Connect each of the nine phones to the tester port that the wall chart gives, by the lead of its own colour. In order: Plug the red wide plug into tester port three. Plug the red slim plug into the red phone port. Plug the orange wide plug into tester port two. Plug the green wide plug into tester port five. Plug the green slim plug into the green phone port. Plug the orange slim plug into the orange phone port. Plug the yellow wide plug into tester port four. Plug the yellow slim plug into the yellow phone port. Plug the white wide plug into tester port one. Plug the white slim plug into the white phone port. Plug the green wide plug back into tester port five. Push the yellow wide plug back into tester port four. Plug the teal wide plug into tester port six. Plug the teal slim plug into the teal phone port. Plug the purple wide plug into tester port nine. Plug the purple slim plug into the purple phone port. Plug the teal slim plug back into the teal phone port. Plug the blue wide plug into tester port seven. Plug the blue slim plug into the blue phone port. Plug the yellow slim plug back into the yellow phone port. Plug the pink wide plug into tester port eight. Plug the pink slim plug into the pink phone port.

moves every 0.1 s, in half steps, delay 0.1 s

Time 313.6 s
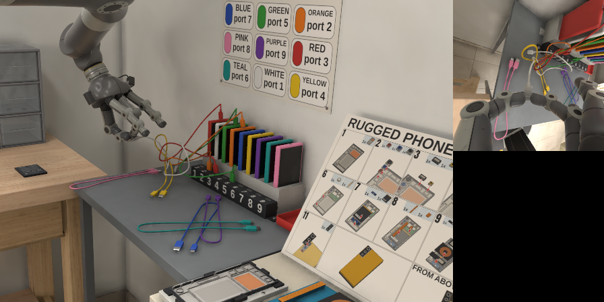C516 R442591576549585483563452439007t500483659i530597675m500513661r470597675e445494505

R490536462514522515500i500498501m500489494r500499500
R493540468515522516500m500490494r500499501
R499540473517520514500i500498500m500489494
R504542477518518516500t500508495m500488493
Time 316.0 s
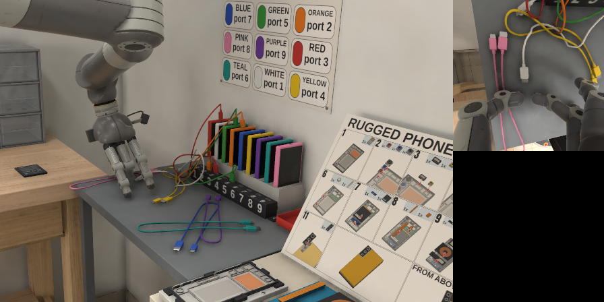C516 R441614564525597498547486413015t500479659i530599674m500517661r470600674e462510483

Ri500516490r500518488
Ri500513491r500512491
Ri500509493
Ri500507495r500505496
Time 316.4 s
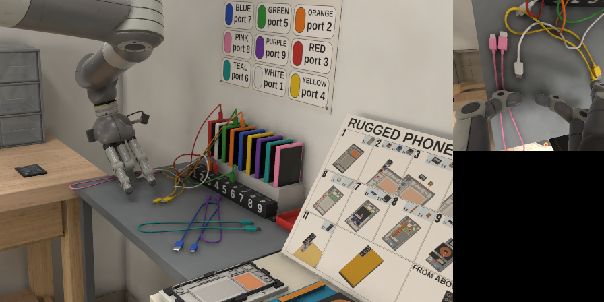C516 R441614564525597498547486413020t500477658i530619661m500521660r470620662e462510483

Rr500504496
R500492500
R500478500i500501499
R501468498e507482492
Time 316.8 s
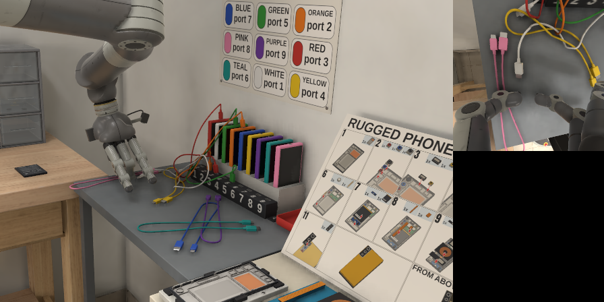C516 R441613564525597498547486413020t500477658i530623659m500521660r470624658e462509483

R501466496500498500500e507486492
R502470494495492496500
R503476497488480492500
R504478495482470487500
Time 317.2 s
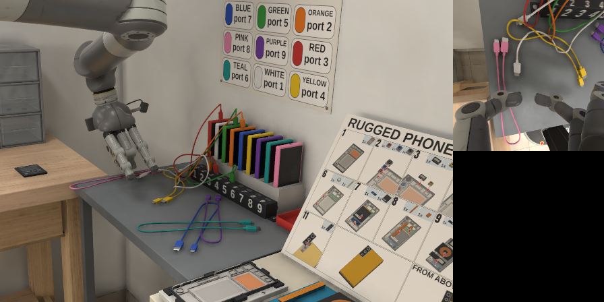C516 R442606563527596497551483416021t500477658i530623658m500521660r470624657e463505482

R505476491477464483500
R506474487476460482500e483480525
R507474485476460482500
R509476487476460482500
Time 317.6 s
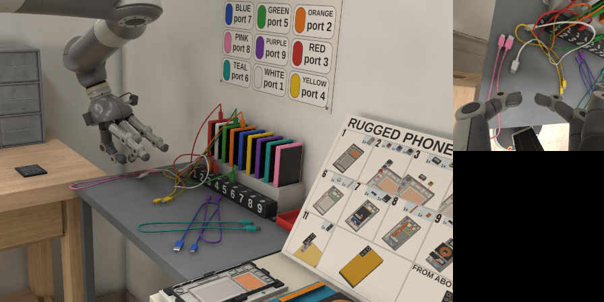C516 R443601561540591491569463438021t500477658i530623658m500521660r470624657e460499487

R510478488476460482500
R512478489477460480500e488486514
R518480489481458479500e497490503
R528480489487458478500e508486488
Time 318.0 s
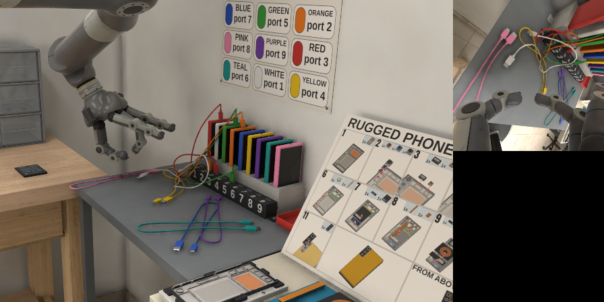C516 R446596558556582492577444470021t500477658i530623658m500521660r470624657e457495491

R535480493495458478500e517488477
R539488491500458476500e524496466
R544486495502456476500e525496461
R543492492501456474500e529498454
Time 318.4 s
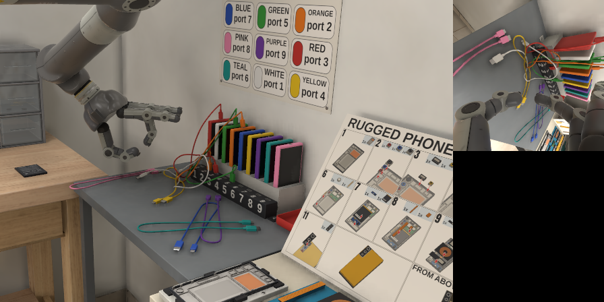C516 R455591557570571510571430498021t500477658i530623658m500521660r470624657e461492486

R544488495502456476500e528490453
R544490495501456477500e528490445
R546490495501456477500
R539492494501462480500
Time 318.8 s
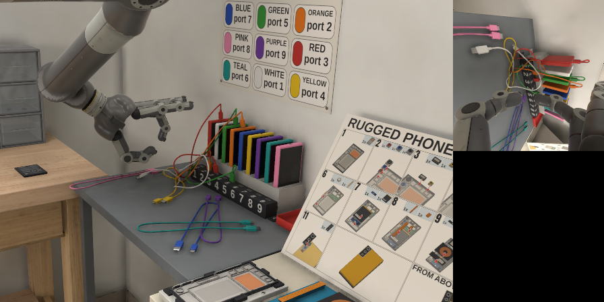C516 R465589557574557535554418520021t500477658i530623658m500521660r470624657e467491476

R528492495502472486500
R517496496502482491500
R508500499
R503500500500498500500
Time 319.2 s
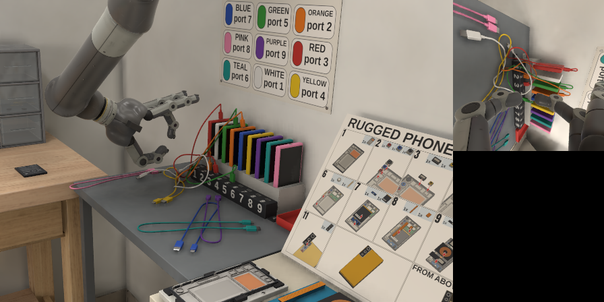C516 R470587556572550549541413528021t500477658i530623658m500521660r470624657e470486468

R500500500
hold
R509504502501500498500t500501499i500501499m500498499
R525512511505500494500t500504498i500499501m500494497r500496503
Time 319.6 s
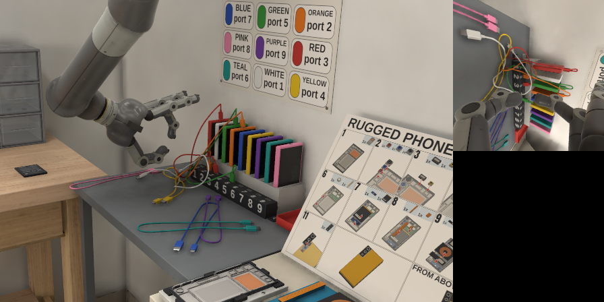C516 R470587556571550549541413528020t500477658i530623658m500521660r470624657e470486468

R535520514506500490500t500501499i500501499m500498499r500500501e502536504
R538522514508500488500t500504499i500499500m500495498r500497503
R539520513509500489500t500500501i500502498m500501502r500502498
R538520514509500489500t500501500i500502498m500498500r500500501
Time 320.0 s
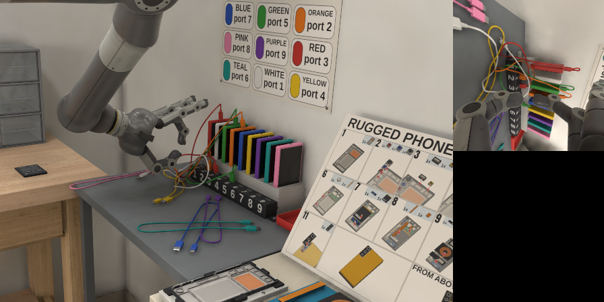C516 R478591559575542551534409524013t500480657i530620661m500516658r470623659e470492469

R534518513505500491500t500500501i500503497m500502502r500502498
R526512512i500505496
R521510510501500498500m500502501
R518508510i500503497
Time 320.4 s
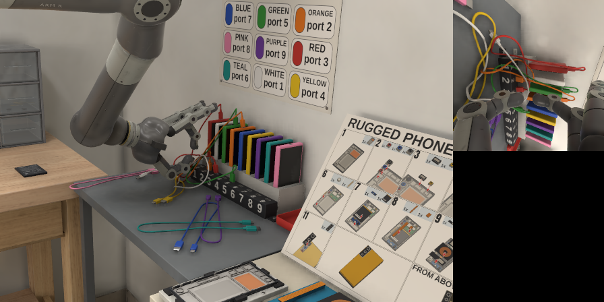C516 R485594562577536552529407521014t500480658i530620661m500518660r470624657e469496471

R518508513i500504496
R518508513i500504496
R516508512i500503497
R516508512i500503497
